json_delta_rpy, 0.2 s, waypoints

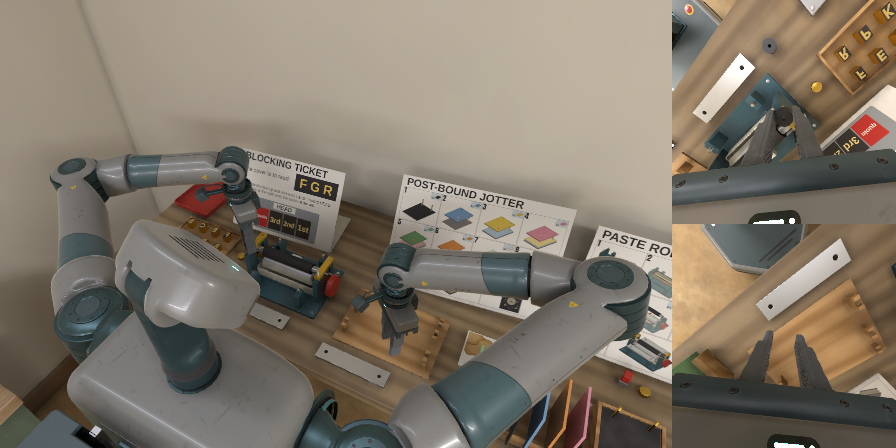R 434 -138 85, 0 0 -100, 71 71 0, 34. L 523 309 118, 0 0 -100, 60 80 0, 27. Base. Camera -123 -306 992, 64 35 -68, 46 -89 -2

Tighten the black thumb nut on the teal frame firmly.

{"right": {"position": {"x": 0.7, "y": -0.7, "z": 0.1}, "rotation": {"roll": 0.2, "pitch": -0.3, "yaw": 0.3}}, "left": {"position": {"x": -0.4, "y": -0.7, "z": -0.1}, "rotation": {"roll": 0.0, "pitch": 0.1, "yaw": 9.8}, "grip": 0.29}, "base": {"forward": 0.1, "left": 0.0, "turn_left": 0.0}}
